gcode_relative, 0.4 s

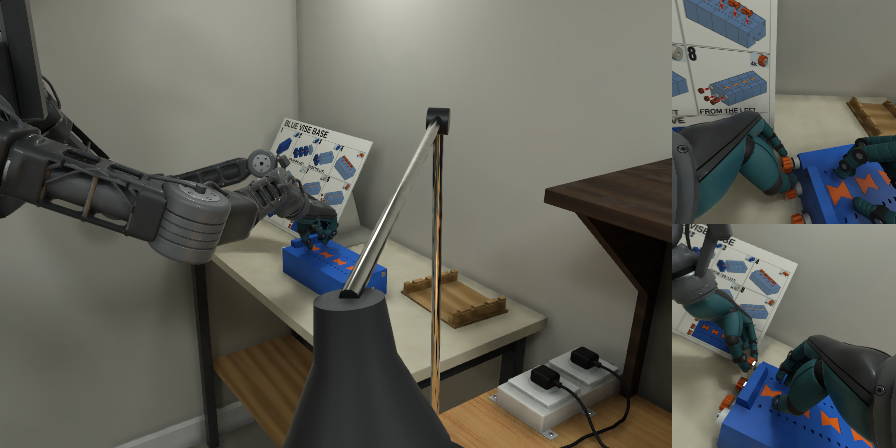R 634 62 82, 12 30 -95, 93 31 21, 21, tips 15 29 125, 24 64 125, 6 64 125, -10 40 66. L 658 150 56, 0 -67 -74, -92 -30 27, 15, tips 15 -25 124, 15 -68 126, 6 -43 73, -10 -40 66. Base. Camera 271 -1178 595, 29 89 -34, 95 -31 0

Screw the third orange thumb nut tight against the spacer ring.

T1 G91 G1 X-0.3 Y0.1 Z-5.2 A0.0 B0.0 C0.0 S20.8
T2 G91 G1 X0.3 Y0.3 Z-0.2 A0.0 B0.0 C0.0 S15.4
T2 M100 (middle) -0.3 -0.5 1.4
